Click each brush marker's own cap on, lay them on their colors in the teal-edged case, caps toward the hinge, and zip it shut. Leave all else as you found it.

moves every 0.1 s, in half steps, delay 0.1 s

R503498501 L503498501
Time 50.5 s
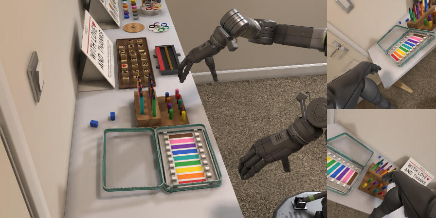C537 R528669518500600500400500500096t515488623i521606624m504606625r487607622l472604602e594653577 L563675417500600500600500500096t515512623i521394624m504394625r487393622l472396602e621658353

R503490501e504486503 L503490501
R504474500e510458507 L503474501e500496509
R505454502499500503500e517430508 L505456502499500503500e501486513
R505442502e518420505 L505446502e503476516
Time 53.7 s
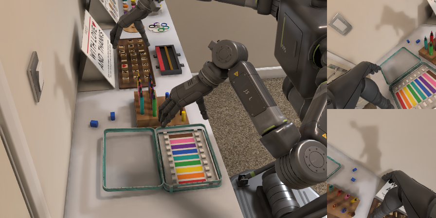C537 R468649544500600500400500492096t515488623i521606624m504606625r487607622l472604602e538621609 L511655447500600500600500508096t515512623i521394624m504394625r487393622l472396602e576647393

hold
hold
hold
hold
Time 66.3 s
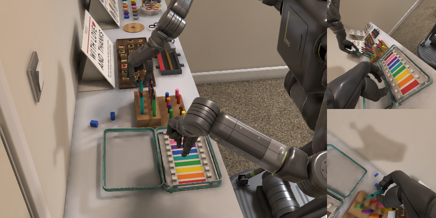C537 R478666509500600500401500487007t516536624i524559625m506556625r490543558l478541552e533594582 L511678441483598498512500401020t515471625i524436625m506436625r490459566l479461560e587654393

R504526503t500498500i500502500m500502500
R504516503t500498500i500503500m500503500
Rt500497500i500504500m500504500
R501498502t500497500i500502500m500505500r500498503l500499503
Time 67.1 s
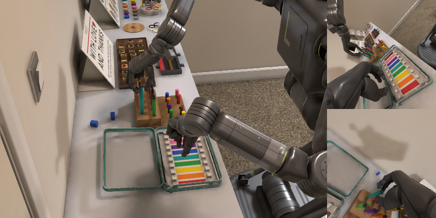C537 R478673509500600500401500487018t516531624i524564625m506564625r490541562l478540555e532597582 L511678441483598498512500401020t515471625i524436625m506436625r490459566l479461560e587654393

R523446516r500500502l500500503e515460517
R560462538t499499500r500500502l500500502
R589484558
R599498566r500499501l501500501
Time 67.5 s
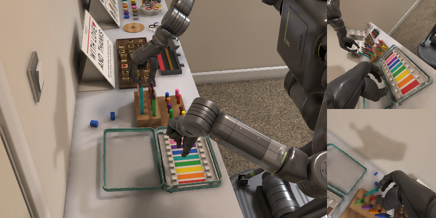C537 R483665512500600500401500487019t515530624i524564625m506564626r490541565l478540558e535590587 L511678441483598498512500401020t515471625i524436625m506436625r490459566l479461560e587654393

R600510568r500499501
R596526568
R579550565l500499501
R555578560
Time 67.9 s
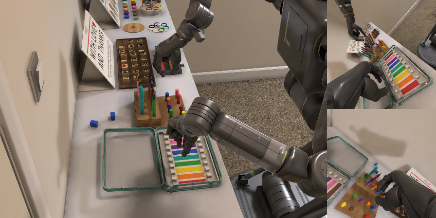C537 R503667526499600500401499487019t515530624i524564625m506564626r490540566l479540559e541588602 L511678441483598498512500401020t515471625i524436625m506436625r490459566l479461560e587654393

R534596548e495552527
R521598535
R512586521
R507574510e488568508
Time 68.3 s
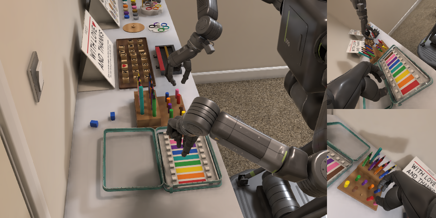C537 R511682535500600500401500487019t515530624i524564625m506564626r490540566l478539560e541598608 L511678441483598498512500401020t515471625i524436625m506436625r490459566l479461560e587654393

R502560504t500505500i500495500m500495500e492568506
R501550502
R501534502t500505500i500495500m500494500
R503518501t500504500i500495500m500494500
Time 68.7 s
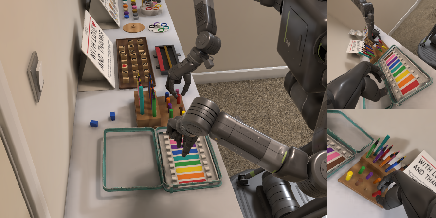C537 R512698536500600500401500487012t515533624i524560626m506560626r490540566l478539560e539610609 L511678441483598498512500401020t515471625i524436625m506436625r490459566l479461560e587653393

Rt500504500i500495500m500494500
Rt500502499i499499499m500499499
Rt501507498i499498499m500498498r500500498l501501498
R503496501t501509497r500500497
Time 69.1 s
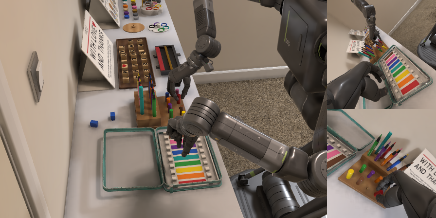C537 R512700536500600500401500487007t515534625i524557626m506556626r490540566l478539560e538612608 L511678441483598498512500401020t515471625i524436625m506436625r490459566l479461560e587654393

R503476501i499496499m500496499r500500497l501500497
R501450502r500500497l500500497
R500424500t500506498i499495498m500496498r500500497
R500406496r500500497l500500498
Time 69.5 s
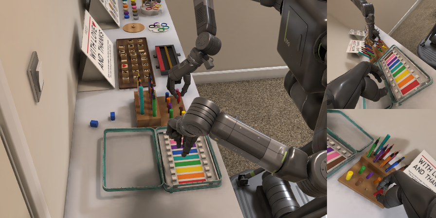C537 R512696536500600500401500487006t515536624i524558626m507557626r490540563l479539556e539609609 L511678441483598498512500401020t515471625i524436625m506436625r490459566l479461560e587654393

R494392483r500500497l500501498
R486384471e512424483
R477386460
R463396453t501508498i499497499r500501499l500501498
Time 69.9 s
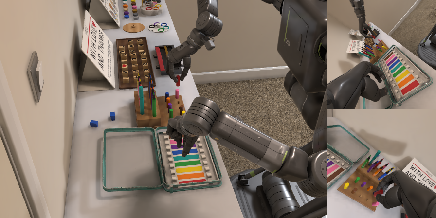C537 R510675533500600500401500488006t515535624i524557625m507556625r490540559l478540554e542596610 L511678441483598498512500401020t515471625i524436625m506436625r490459566l479461560e587654393

R434428454
R405462458
R388488464r500501499
R387500467
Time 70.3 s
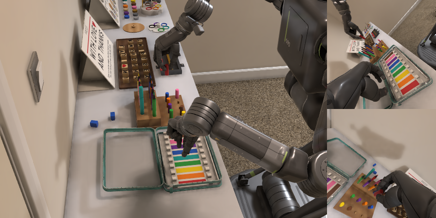C537 R500660525500600500401500488006t515536624i524557625m507556625r490541558l478541552e540589601 L511678441483598498512500401020t515471625i524436625m506436625r490459566l479461560e587654393

R410514478e475524452
R439522489e483518464
R471516498e492510482
Re495510494
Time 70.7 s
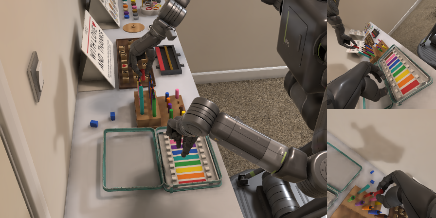C537 R479662518501600500401501487006t515536624i524557625m507556625r490541558l478541552e536593592 L511678441483598498512500401020t515471625i524436625m506436625r490459566l479461560e587654393

hold
R501500502
hold
hold
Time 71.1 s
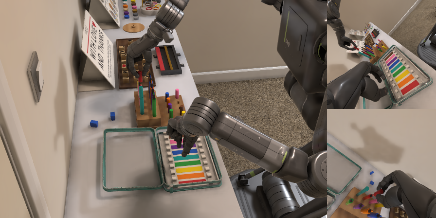C537 R477663518500600500401500487006t515536624i524557625m507556625r490541558l478541552e535594591 L511678441483598498512500401020t515471625i524436625m506436625r490459566l479461560e587654393

R503510501
R504522503t500505498i500497499m500498499r500501500
R504530503t500502500i500499500m500499500
R501530502t500499500i500501500m500501500r500499500
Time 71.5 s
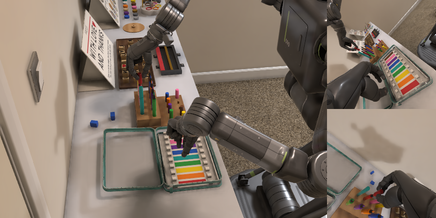C537 R477665518500600500401500488006t515536624i524557625m507556625r490542558l478541552e535595591 L511678441483598498512500401020t515471625i524436625m506436625r490459566l479461560e587654393

R501528502t500499500i500501500m500501500r500499500
R501526502t500498500i500502500m500502500
R504516503t500498500i500503500m500503500
Rt500496500i499505500m500506500r500500501l500499501
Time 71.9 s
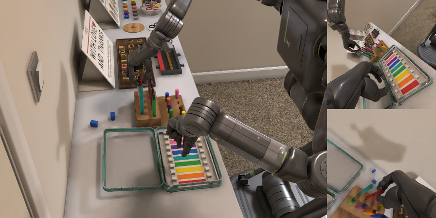C537 R477672518500600500401500487010t515534624i524559626m507558625r490541558l478541552e534598590 L511678441483598498512500401020t515471625i524436625m506436625r490459566l479461560e587654393

Ri500504500r500499504l501498503
Ri500502500l501498503
R501498502l501499505
R501482502r500500502
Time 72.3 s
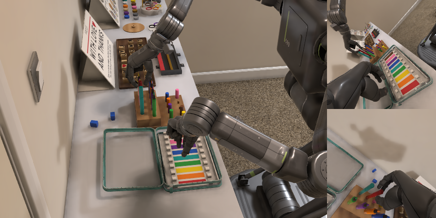C537 R477672518500600500401500487019t515530624i524564626m507564625r490540561l479539554e534599590 L511678441483598498512500401020t515471625i524436625m506436625r490459566l479461560e587654393

R504456503r500500502
R523446516r500500502l500500502
R560462538r500500502
R589484558r500500502e533472571
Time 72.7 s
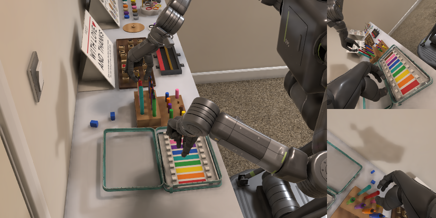C537 R479666519500600500401500487019t515530624i524564626m507564626r490540563l479539558e535595592 L511678441483598498512500401020t515471625i524436625m506436625r490459566l479461560e587654393

R602498567r500500502
R601510570
R597526570
R577550565
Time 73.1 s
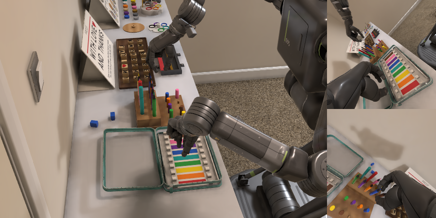C537 R497665531499600500401499487019t515530624i524564626m507564626r490540566l479539559e542591607 L511678441483598498512500401020t515471625i524436625m506436625r490459566l479461560e588653393

R554580559
R534596548
R521596535e497552517
R512586521
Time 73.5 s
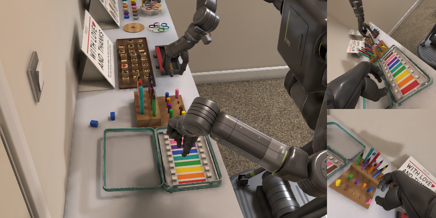C537 R509679543499600500401499488019t515530624i524564626m507564626r490540566l479539559e547600618 L511678441483598498512500401020t515471625i524436625m506436625r490459566l479461560e587653393

R506574508
R504560503t500505500i500494500m500494500
R503552501e495552498
R501536502t500505500i500494500m500494500e500544504
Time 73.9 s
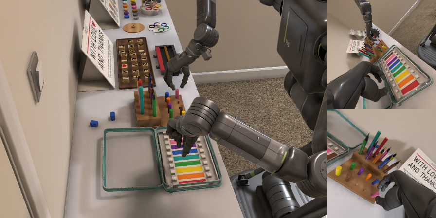C537 R511695545500600500401500487017t515531625i524562626m507563626r490540566l479539559e545610618 L511678441483598498512500401020t515471625i524436625m506436625r490459566l479461560e587654393

R501516502500500500500t500505500i500494500m500494500e502526504
Rt500503500i500494500m500494500
R503498501t500503499i499497499m499499499
Rt501508497i499497498m499498498r500500498l500500499
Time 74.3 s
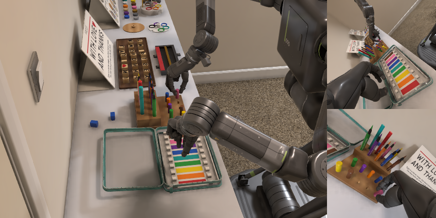C537 R511700545500600500401500487007t515534625i525556627m507556626r490540566l479539559e545615619 L511678441483598498512500401020t515471625i524436625m506436625r490459566l479461560e587654393

R503496501t501510497r500500497l501500497
R503476501t501510497i499495498m500496498
R501450502i498494498r500500497l501500497
R500424500t501508498i498493498r500500497
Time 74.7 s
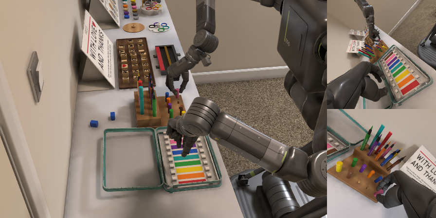C537 R511699545500600500401500487006t515536624i524557626m506556625r491540563l479539557e545615619 L511678441483598498512500401020t515471625i524436625m506436625r490459566l479461560e587654393

R500406496l500500498
R494392483m500496499r500500497l500501498e509432496 Le498500501
R487386468e501426479
R475386456
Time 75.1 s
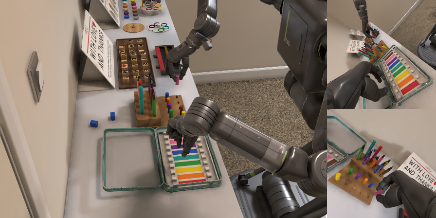C537 R510681544500600500401500488006t515535625i524556626m506556625r491540560l479539554e547604621 L511678441483598498512500401020t515471625i524436625m506436625r490459566l479461560e587654393

R463396453r499501499l500501499
R433426456
R405462458
R387490462r500502499
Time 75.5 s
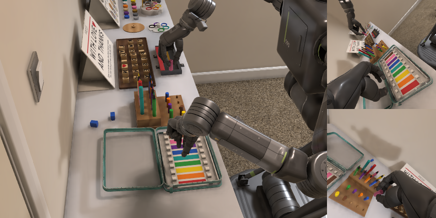C537 R502661535500600500401500487006t515535625i524556626m506555626r490541558l479541553e545593613 L511678441483598498512500401020t515471625i524436625m506436625r490459566l479461560e587654393

R387500467e465510439
R410514478
R439520489
R472520498
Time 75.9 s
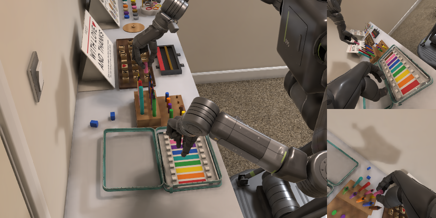C537 R480660528501600500401501487006t515535625i524556626m506555626r490542558l479541552e538594601 L511678441483598498512500401020t515471625i524436625m506436625r490459566l479461560e587654393

R492508502
R499500503
hold
hold
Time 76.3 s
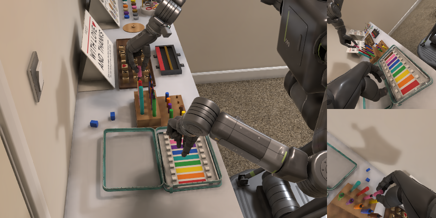C537 R476663527500600500401500487006t515535625i524556626m506555626r490542558l479541552e537596599 L511678441483598498512500401020t515471625i524436625m506436625r490459566l479461560e587654393

R501510502
R504522503t501507498i499496499m500498499
R504530503t500502500i500499500m500499500
R503530501t500499500i500501500m500501500
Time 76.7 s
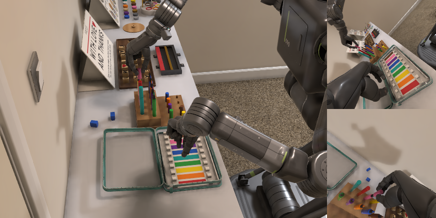C537 R476666527500600500401500487006t515535625i524557626m507556626r490542558l479541552e537598599 L511678441483598498512500401020t515471625i524436625m506436625r490459566l479461560e587654393

R501528502t500499500m500501500
R501526502t500498500i500502500m500502500
Rt500498500i500502500m500503500
R504504503t500495500i500507500m500507500r500499501l500500501
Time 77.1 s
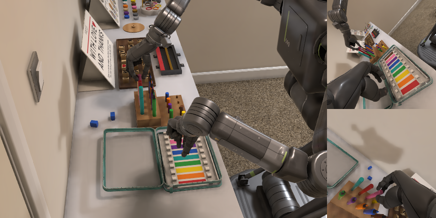C537 R476672527500600500401500487010t514533625i524558626m507558626r490542558l479541552e536601599 L511678441483598498512500401020t515471625i524436625m506436625r490459566l479461560e587654393

Ri500506499m500506499r500500503l500499504
Rt501498499r500500504l500499503
R501498502i500501500r500500504l500500503
R501484502r500500503l500500502
